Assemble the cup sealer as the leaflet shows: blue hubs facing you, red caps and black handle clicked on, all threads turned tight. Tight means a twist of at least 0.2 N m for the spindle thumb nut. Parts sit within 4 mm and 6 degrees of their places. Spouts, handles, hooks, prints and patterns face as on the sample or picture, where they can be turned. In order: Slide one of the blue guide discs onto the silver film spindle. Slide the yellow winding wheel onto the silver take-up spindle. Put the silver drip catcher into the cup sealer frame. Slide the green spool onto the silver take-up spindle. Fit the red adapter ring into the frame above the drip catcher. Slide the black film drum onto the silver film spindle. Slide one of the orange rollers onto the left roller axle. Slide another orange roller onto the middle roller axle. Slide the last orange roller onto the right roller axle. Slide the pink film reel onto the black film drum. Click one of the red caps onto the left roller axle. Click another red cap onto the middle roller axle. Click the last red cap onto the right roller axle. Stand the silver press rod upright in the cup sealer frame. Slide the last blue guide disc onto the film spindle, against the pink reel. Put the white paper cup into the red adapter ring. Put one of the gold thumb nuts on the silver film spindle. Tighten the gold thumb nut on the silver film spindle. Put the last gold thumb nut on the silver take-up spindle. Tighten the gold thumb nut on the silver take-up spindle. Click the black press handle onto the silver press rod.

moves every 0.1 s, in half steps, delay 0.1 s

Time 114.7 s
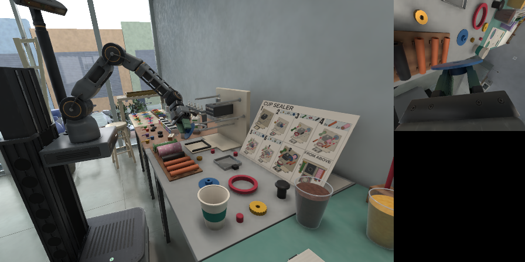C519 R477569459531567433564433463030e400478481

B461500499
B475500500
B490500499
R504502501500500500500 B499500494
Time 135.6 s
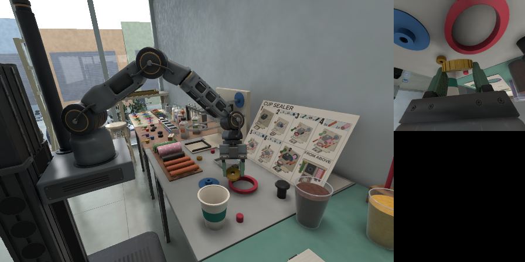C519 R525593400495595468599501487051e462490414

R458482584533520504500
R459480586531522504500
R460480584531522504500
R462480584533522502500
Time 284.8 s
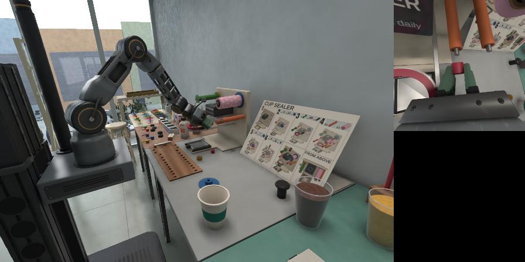C519 R514573489579561497536450422021e435478451

hold
hold
R506498503500500498500
R515498506
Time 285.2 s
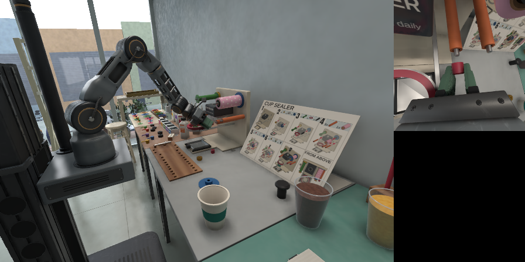C519 R514573489580560497536449422021e436478451

R517500506
R517500508
R519500510
R521498509
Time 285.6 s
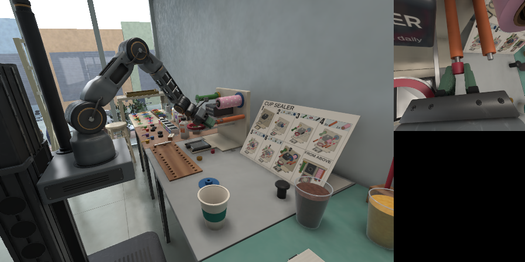C519 R518573490580560497535449422021e437480452

R526500511
R519500510
R519500510
R519500510502498498500
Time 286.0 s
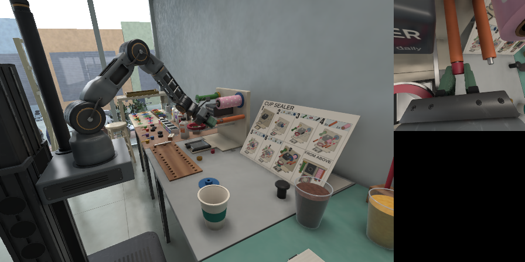C519 R519573491579561496536449422021e438481452

hold
hold
R511500507
R504500503
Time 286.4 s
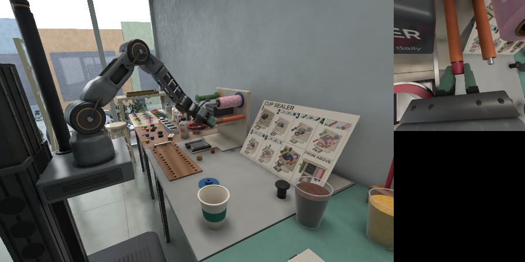C519 R519573491580560497536449422021e438480452

R500500502
R496500499
hold
hold
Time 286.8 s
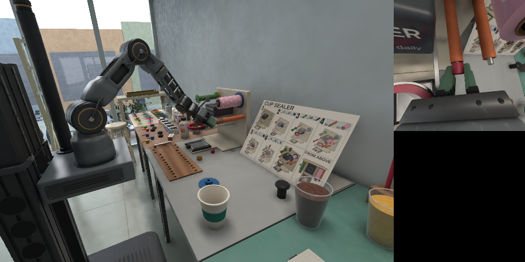C519 R519573491580560497536449422021e438480452

R496500499500500500510
hold
hold
hold
hold
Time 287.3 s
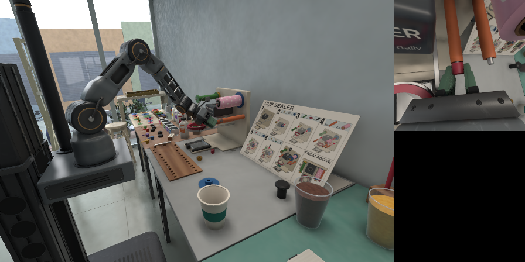C519 R519573491580560497536449422025e438480452

hold
hold
hold
R490496497
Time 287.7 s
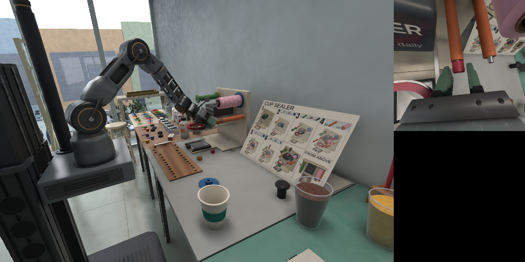C519 R518573491580560497536449422031e438480452

R477492493
R464488488500498502500
R459486481501494504504
R472494469501484510500
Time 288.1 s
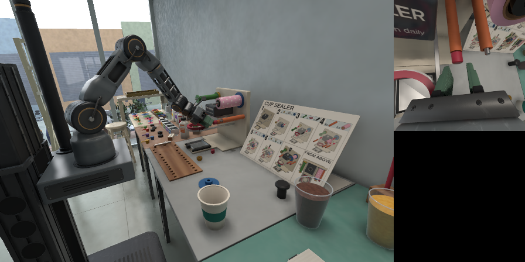C519 R512570488579561499538450422031e433475449

R489504459500476518500
R500512456501472524500
R501514462501472524500
R500514472503472526500
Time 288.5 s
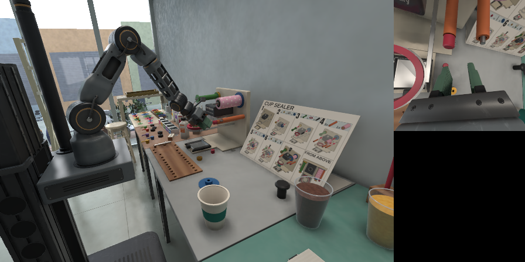C519 R510572480569571512557456431035e433471442

R499516480505472526500
R500524488508474527500
R499540496508476529500
R502556504510476529500
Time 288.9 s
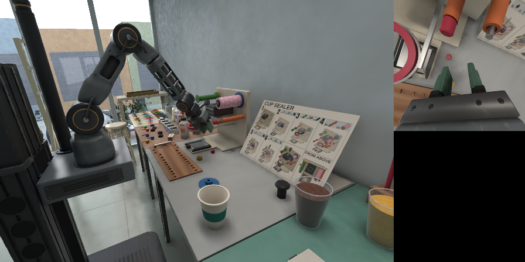C519 R510578476546584529580475445035e439472435

R507564511512476527500
R514562528511476523500
R519558540510476517500
R519552540509480511500
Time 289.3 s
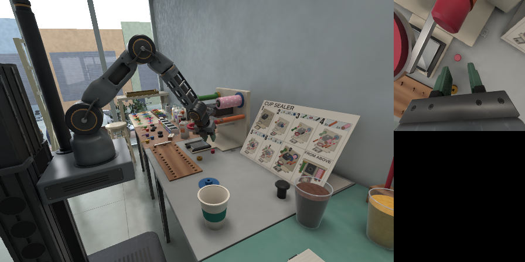C519 R513592482524587542591494460035e451483437

R516546532507486507500
R509532519
R503520510502498500500
R502510504
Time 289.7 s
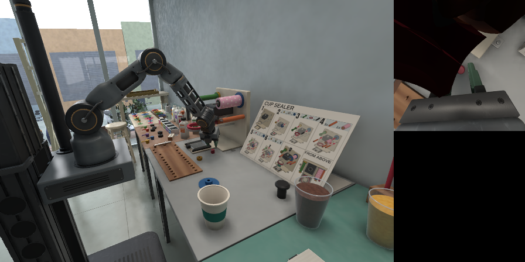C519 R515600486518587546594498466035e457491440

hold
hold
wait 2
R500510502
R501522506
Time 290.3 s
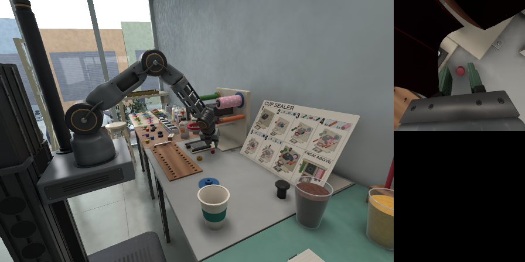C519 R515601486519586547594498466035e457492440

R501532508
R503536508
R503530506
R501518504
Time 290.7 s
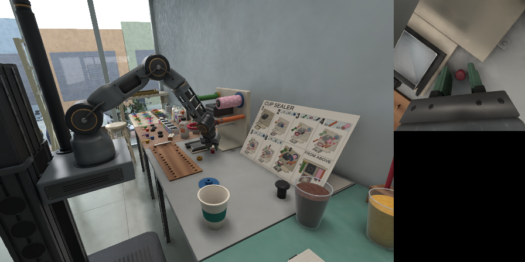C519 R516608488518587547594498466035e460498442

R501508504
hold
R500500500
R500498498500500502477
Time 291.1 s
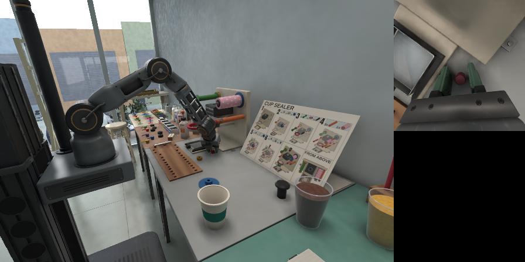C519 R516610489519586547594498466035e460499442

hold
hold
hold
hold
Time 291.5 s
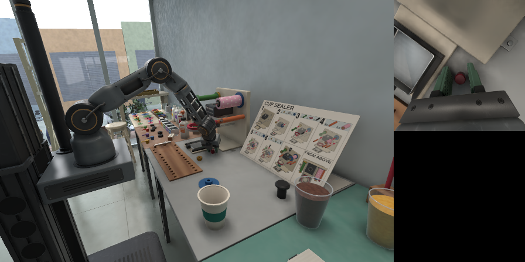C519 R516610488518587547594499466024e460499442

hold
hold
hold
R500490500
R500476498
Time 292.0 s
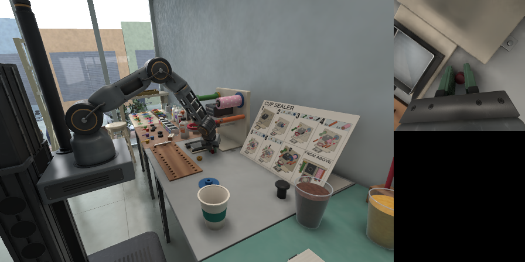C519 R516609488518587547594499466021e460498442

R500466488500498500500
R500462472504496501500
R499476442510490503500
R498488420518486502500
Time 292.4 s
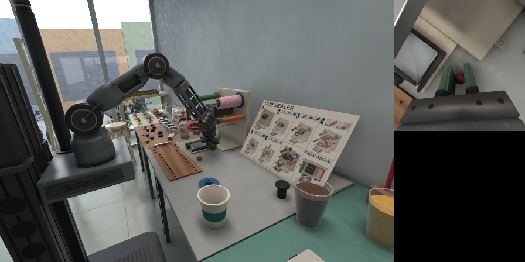C519 R516602484516586549595500468021e459493436

R503480427528490494500
R507464447530496486500
R512452468527502478500
R514446482525508475500
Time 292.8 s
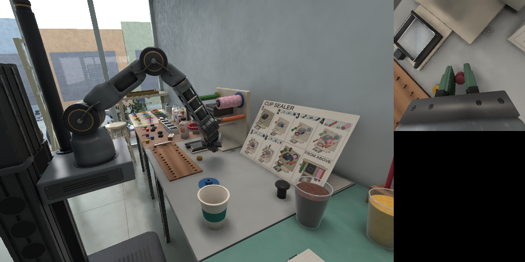C519 R517596469518573566597499474021e460489425

R511444491523510473500
R509446495520508471500
R505454495520506469500
R499466496518506469500
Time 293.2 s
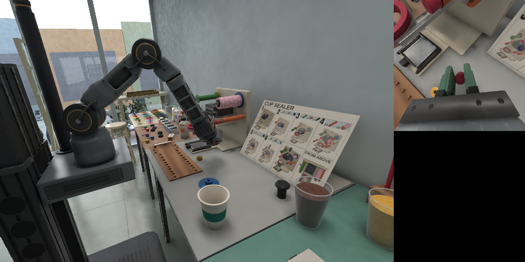C519 R519584467536555575593485467021e457484422

R496476499518504467500
R492482503516502466500
R493486505514502466500
R493486509514502466500
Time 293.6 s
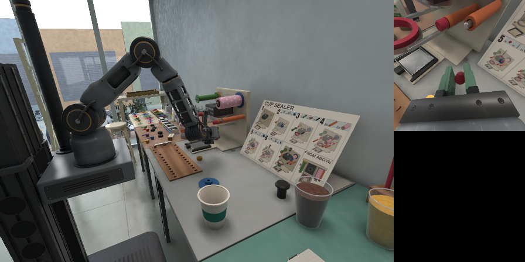C519 R517579467549535580586467462021e458485422

R494484513514502466500
R494484515512504466500
R498480516512504466500
R498476516512506466500
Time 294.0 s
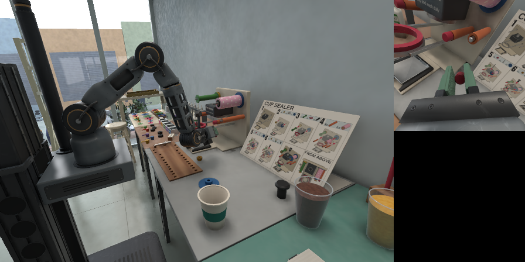C519 R516576470557513581574450456021e460490424

R498474516512508466500
R498474514512508466500
R500474514510510464500
R500474514510512466500
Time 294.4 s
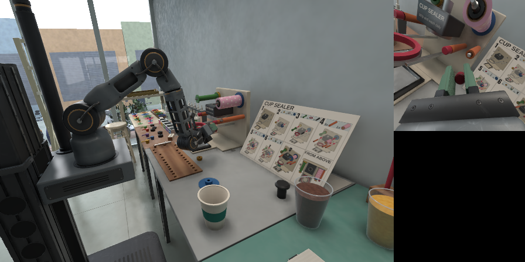C519 R516570474562490578557437447021e462494429

R500474514508510469500
R502478512507510473500
R506482511507510477500
R510488513506508481500
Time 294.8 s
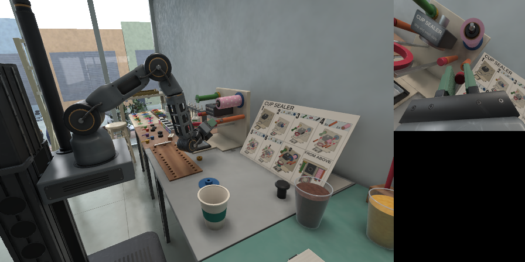C519 R516565477563471572537430439021e463498434

R512492513503504490500
R513496508501502496500
hold
R502500502
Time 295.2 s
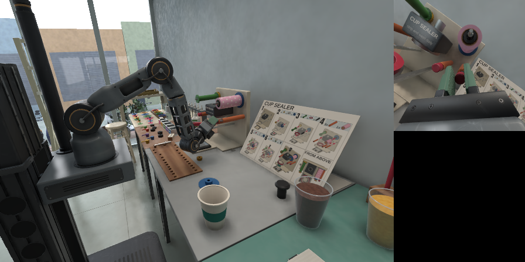C519 R518563479563465569530429436021e463499436

hold
hold
hold
R508500503
R515500506
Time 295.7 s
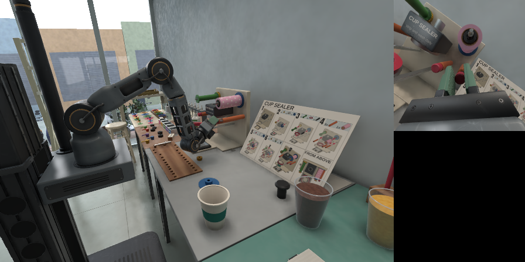C519 R519563479563465569530429436021e463500436

R517500508
R519498508
R521500509
R523500509
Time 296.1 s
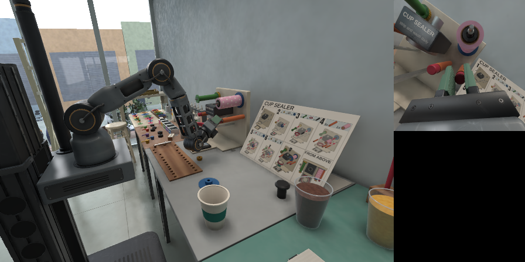C519 R523563481563465569530429436021e464501436

R521500509
R524500511
R526500511
hold
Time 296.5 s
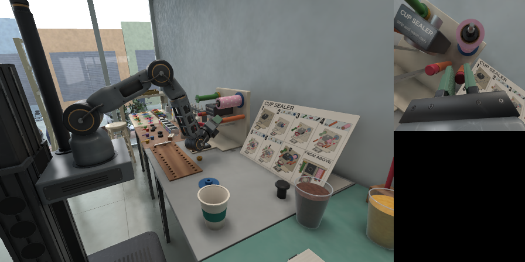C519 R524563481563465569530429436021e464502436

hold
R517500508
R509500505
R502500502
R498500498
